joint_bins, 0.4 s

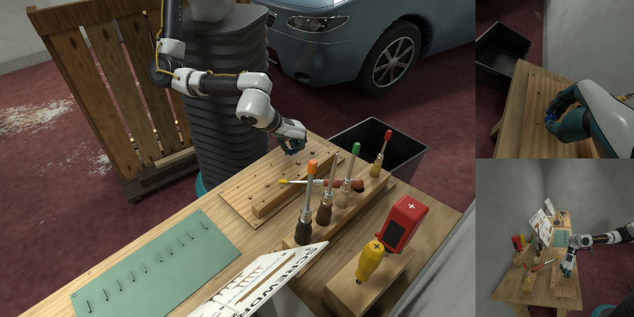R joints 1 34 97 63 -68 -48, 425 -322 33, 4 4 -100, 67 74 6, 5, tips 15 37 124, 24 58 125, 6 58 125, -10 40 64, -21 39 58. Torso joints 432. Base. Camera 654 -923 598, -43 60 -68, 85 51 -9

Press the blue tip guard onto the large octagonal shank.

146 154 132 144 120 154 0 128 128 128 128 127 128 128 127 128 128 128 125 128 128 126 128 128 128 128
